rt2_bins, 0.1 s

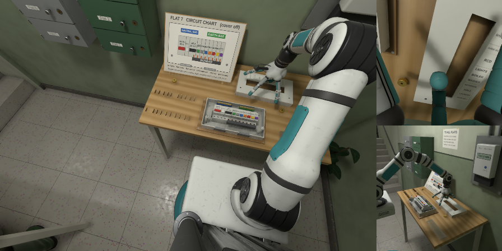R 649 -66 88, -3 8 -100, 76 -64 -7, 152, tips 0 -119 127, 112 -36 129, 66 91 134, 12 -17 93, -106 -35 134. Base. Camera 4 200 760, 43 10 -90, 23 -97 0

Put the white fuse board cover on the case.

0 139 128 125 129 129 114 11 128 128 128 128 128 128 128 128 128 128 128 128 128 128 128 128 128 128
